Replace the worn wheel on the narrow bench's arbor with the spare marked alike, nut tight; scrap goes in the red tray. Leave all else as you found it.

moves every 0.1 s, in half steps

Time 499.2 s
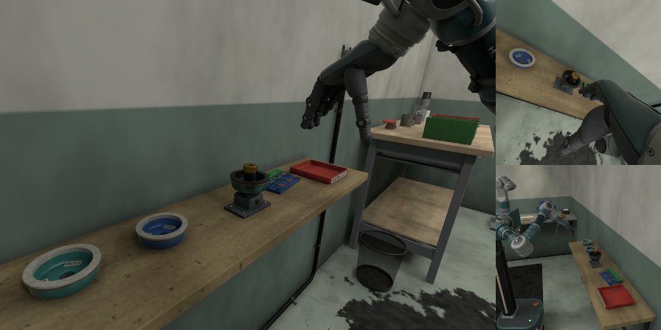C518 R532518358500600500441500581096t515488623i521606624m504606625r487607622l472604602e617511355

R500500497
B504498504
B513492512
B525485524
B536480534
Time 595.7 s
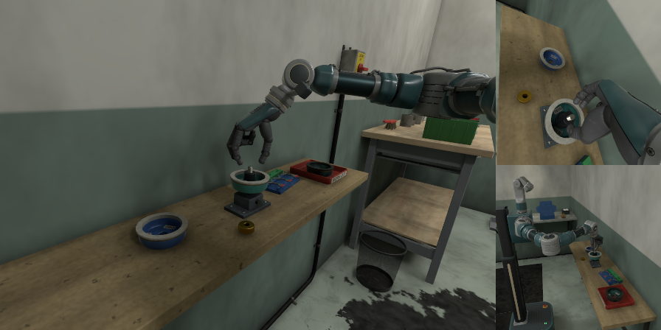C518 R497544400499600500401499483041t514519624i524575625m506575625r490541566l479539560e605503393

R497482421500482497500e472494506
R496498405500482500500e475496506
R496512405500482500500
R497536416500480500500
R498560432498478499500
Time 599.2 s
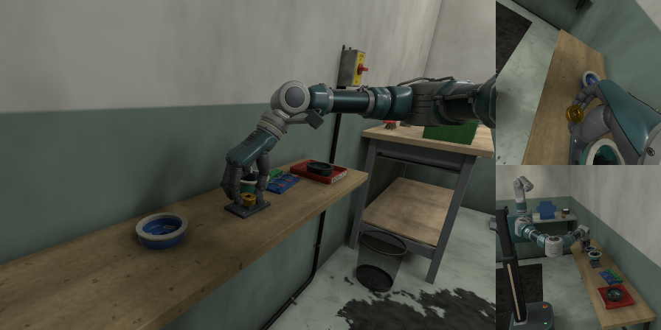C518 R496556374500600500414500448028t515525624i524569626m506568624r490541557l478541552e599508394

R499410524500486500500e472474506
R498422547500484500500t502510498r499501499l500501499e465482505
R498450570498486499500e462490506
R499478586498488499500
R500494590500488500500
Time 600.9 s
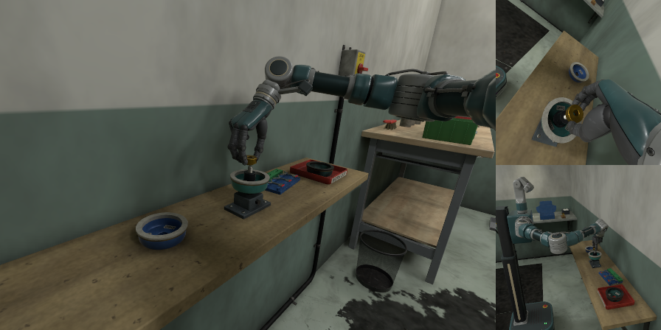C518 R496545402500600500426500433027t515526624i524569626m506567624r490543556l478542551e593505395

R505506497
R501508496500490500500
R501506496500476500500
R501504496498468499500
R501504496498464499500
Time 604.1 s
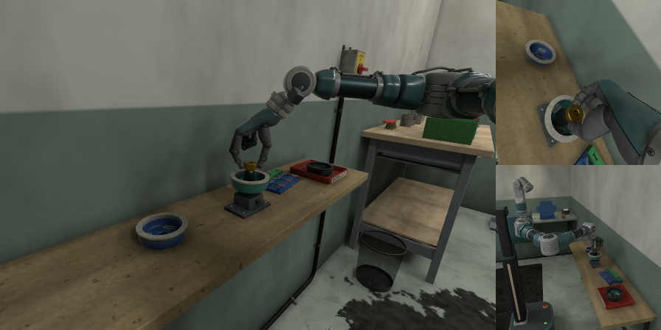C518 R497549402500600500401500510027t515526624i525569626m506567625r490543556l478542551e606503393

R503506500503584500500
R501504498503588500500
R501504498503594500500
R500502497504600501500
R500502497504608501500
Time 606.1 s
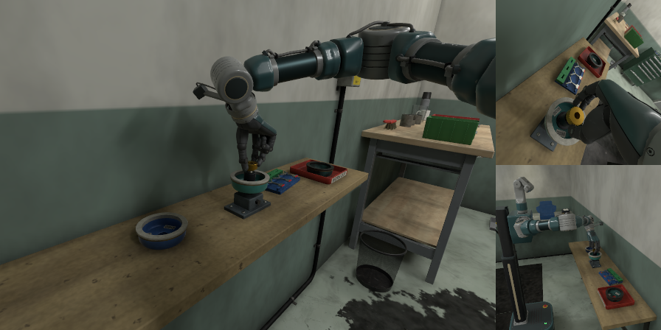C518 R497550402500600500547500588035t512520624i523571625m506569624r490543556l478542551e568482392

R501500496498392499500i500501500m500501500e573500512
R502502497498390499500t500501500r500499502
R501502498497390500500t501501500m500501500l501498502e589518507
R501502498497392500500r500500502l500499503
R500502497497400500500t502500500m501502501r500500502l501498505
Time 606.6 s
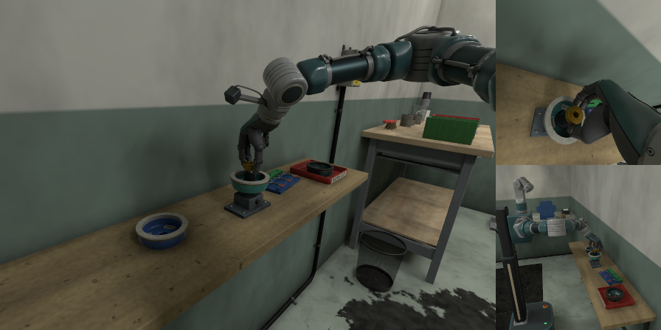C518 R498549402501600500448501586036t513520624i523572626m506571624r490542559l478541553e594484394

R501502496497406500500e548520497
R501502496497414500500r500500502
R500502497499422502500r500500502l500500502
R500502497499426502500
R502502497497428500500r500500502l500500502
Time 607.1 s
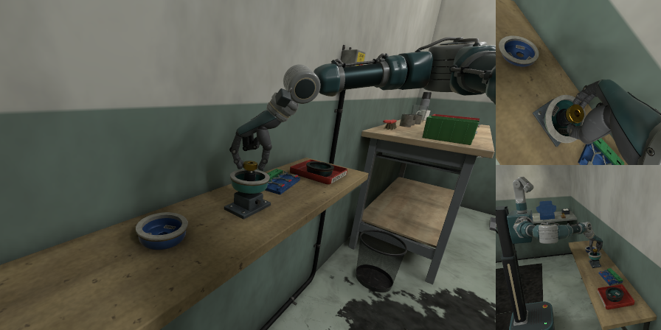C518 R497550402501600500403501523037t514520624i523572626m507572625r490542562l478540558e606488392

R501500496497428500500r500500502
R499500494499426502500r500500502e462546513
R499500494500418500500e444566516
R502502494498408499500r500499501
R501500493497398500500r500499501
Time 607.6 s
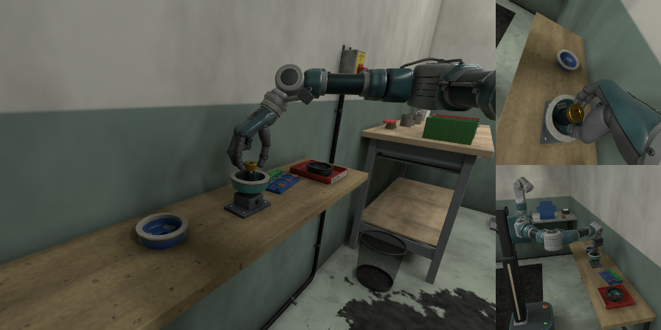C518 R497550402501600500413501451037t514520624i523573626m507572625r490542564l478539559e599499395

R499498492497392500500
R501498493497398500500r500499501
R502498494500412500500
R502498494500432500500t501505500i500495500m500495500e401496493
R502498494501456498500
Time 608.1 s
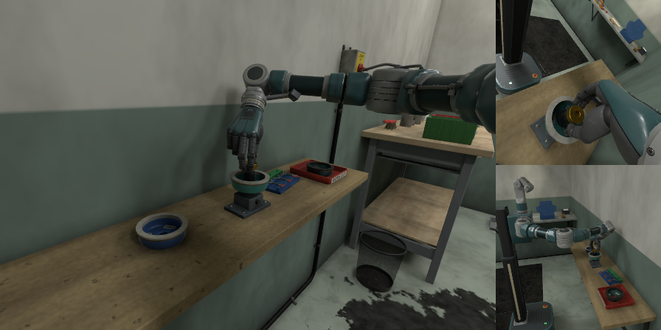C518 R497550402499600499479499402035t515522624i523571626m507571625r490540566l478539559e577501395

R502496497i500495500
R502500497501506498500i500499500m500500499
R502500497501532498500t500508499i500497499m500497499r500500498l501500498
R502502497503556500500t501513497i499494498m499494498r500500497
R502502497503578500500t502513497r500500497l501500497e546504503
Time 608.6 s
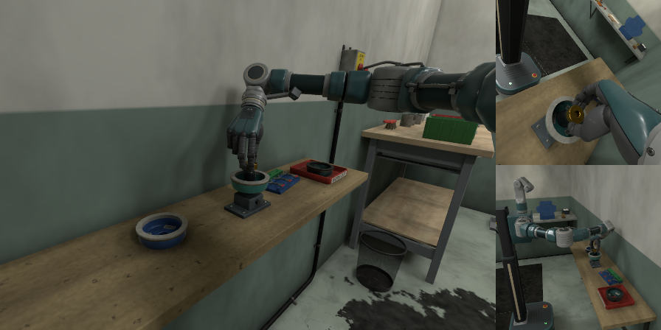C518 R497549402500600500465500406028t514525624i524568625m506568625r490540564l479539558e581501396

R501502498503596500500t502514497i499492498m500493498r500500497
R501504498503604500500r500500497l501500498
R501504498503602502500m500493498r500500497l500500498e557486492
R501504498503596502500r500500497l500500498
R501502498503588500500e522476495
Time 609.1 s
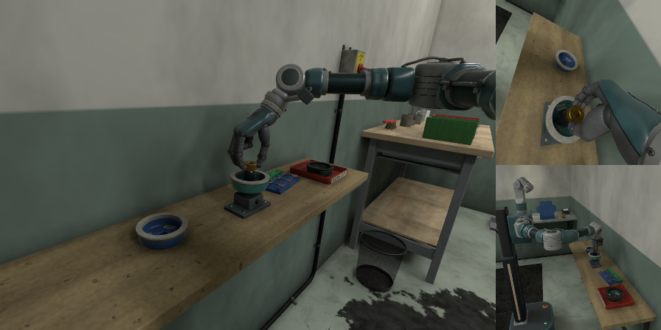C518 R497549402500600500405500470027t514525624i524568625m506567625r490540560l479540554e602497394

R503504500503580500500r500501498l500501498
R503504500503578500500
R503502500502578501500e480480502
R503502500503578500500r500501499l500501498
R501502498503580500500
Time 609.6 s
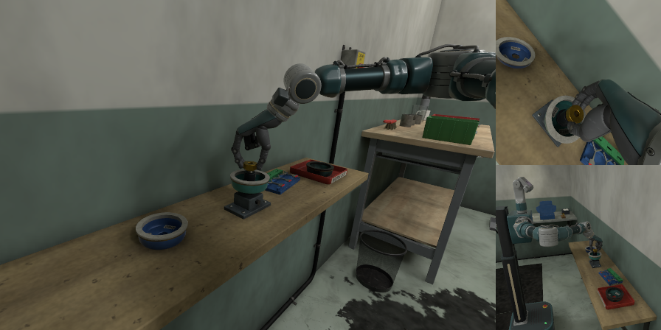C518 R497549402500600500409500541027t516525624i524568625m506567625r490541557l478541552e605491393

R501502498502586501500e439484510
R501500498502592501500r499501499
R501500498503602500500
R501500498503608500500e384488505
R500498497503610500500
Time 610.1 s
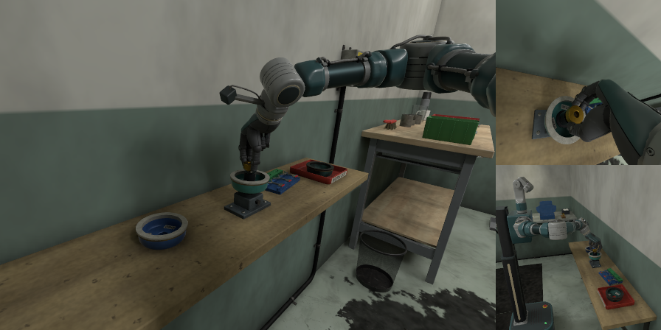C518 R497550402499600500475500597027t515524625i524567625m506566625r490542556l478541551e587487395

R501498496503612500500t501515496m500496499r500501499e377500491
R501498496501612498500e383494484
R501498496501608498500e387472472
R501496496500596500500i499495499e404464467
R501496496502580501500t502511498i499496499m500497499e421478471
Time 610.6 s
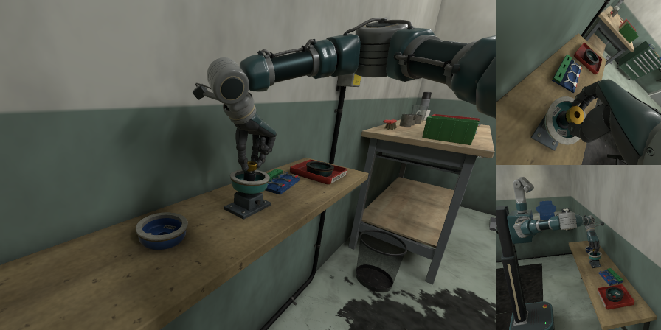C518 R497550402500600500567500574027t514524624i524566625m506566625r490543556l478541551e563480390

R501496496500556500500t501504500i500498500m500499500
R501496496500532500500t501499500i500501500m500500499
R501498496500516500500t501499500m500501500
Rt501499500i500502500m500502500
Rt501499500i500503500m500502500
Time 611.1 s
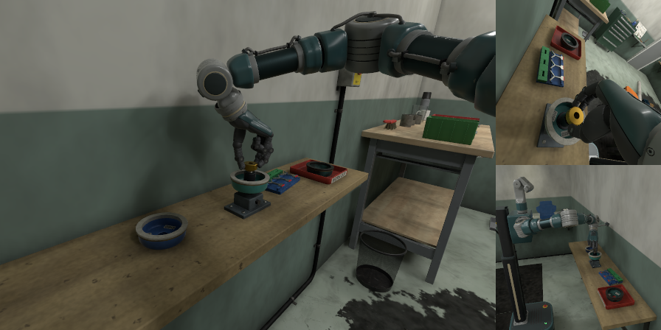C518 R497550402500600501586499551032t513521625i524568625m506568625r490543556l478541551e558479388

Rt501497500i500503500m500503500
hold
Rt501500500i500502500m500503500r500498502l500499502
R501500493i500502500r500499504l500499503
Rt501502500r500497505l501498506
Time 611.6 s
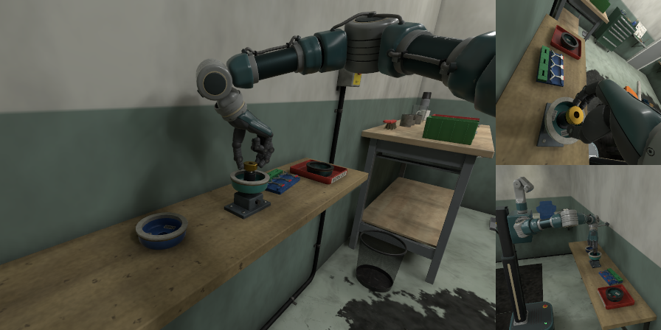C518 R497550402500600500586500551037t514520625i524572625m506572625r490541559l478540553e557479388

Rr500499506l500500504
Rr500500504l500500502
Rr500501503l500500502
Rr500500502
R501500496500494500500r500500502
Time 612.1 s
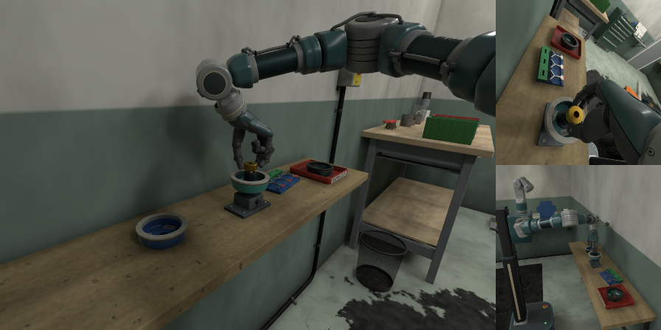C518 R497550401500600500586500552037t515521625i524572625m506572625r490541565l478540558e557479388

R501500496500486500500l501500501
R502500497500468500500r500500501l501500501e494500498
R502502497499446502500
R502500497497424500500l500500501
R502500497498404499500e545492510
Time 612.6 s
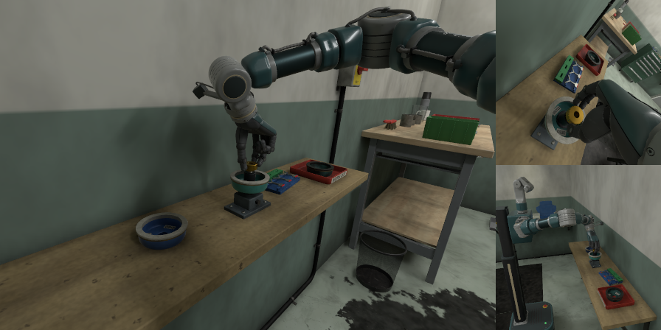C518 R497550402500600499551501586037t515521625i524572625m506572625r490540566l479540559e564477389

R501502498500394500500
R501502498500390500500
R502502497498390499500e583516512
R502502497498390499500
R500502497497394500500e580528505
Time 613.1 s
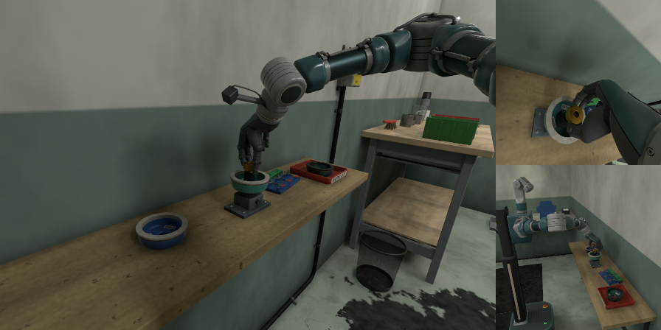C518 R497550402501600500451501587037t515521625i524572625m506572625r490540566l478540559e589477392

R501504498497402500500
R501504496497410500500
R500502497497420500500e520516501
R500500497499428502500
R500500497499430502500
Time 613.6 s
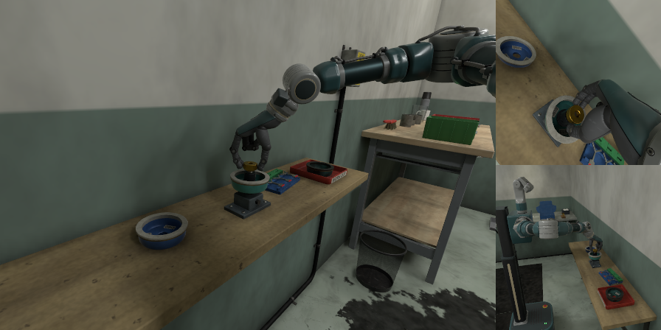C518 R497550402501600500404501528037t515521625i524572625m506572625r490540566l478540559e604483392

R501502496497430500500e486544512
R501500496497430500500e475562516
R502502494499428502500e461568517
R502502494499416502500e446568516
R502502494498406499500
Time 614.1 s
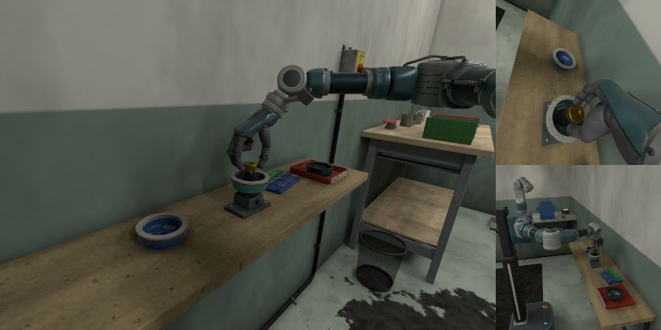C518 R497550402500600500409500458037t515521625i524572625m506572625r490540566l478540559e602496394

R499500494498398499500
R498496493499392502500
R501498493499398502500
R502498494498412499500t500501500
R502498494498436499500t500506500i500495500m500495500e401498493
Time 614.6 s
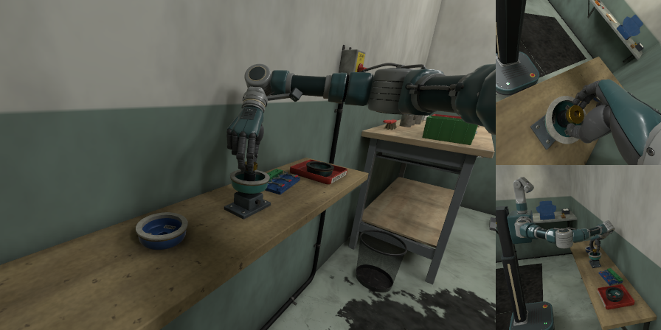C518 R497550402500600499476499403036t515521625i524572625m506572625r490540566l478540559e579502396

R502498494501460498500
R504498495503484500500t500501500i500498500m500498500
R502500494503508500500t501513497i499497499m500497499r500500499l501500499
R501500496503534500500t502523493i499492498m500492497r500500497l501500497
R501502496501558498500t502529490i498489497m500489496e520504503
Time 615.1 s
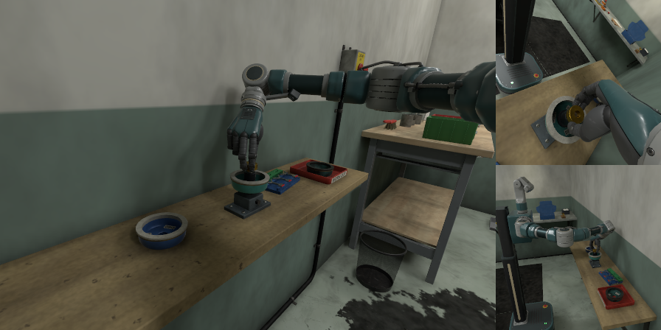C518 R497550402500600500470500404027t515525624i524567625m506568625r490540564l479540557e578500395

R501502496501580498500i498489497m499489496r500500497l500500497
R501502496503598500500t504528490i498487496m499487495r500500497
R501502496503606500500t504527491l501501498
R500502497503602500500t504526492i499488497m500488496r500500497l501501498e555482492
R500502497503596500500t504522494i499490498m500490497l500501498
